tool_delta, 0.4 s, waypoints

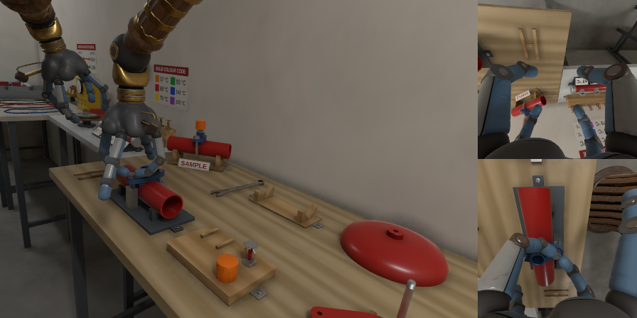R -235 264 659, 0 100 0, -100 0 3, 13, tips 0 -16 162, 140 0 162, 0 17 162, -140 0 162. L -482 152 925, 18 91 38, -98 19 0, 110, tips 0 65 179, 64 0 179, 0 -65 179, -65 0 178. Base. Camera 1238, 3 29 96, 100 -9 0

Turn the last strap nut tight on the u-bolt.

R499502500500499594487t500505497i487500508m499492495r512500508 L500500500500500500501t500500500i500500500m500500500r500500500 B500500500
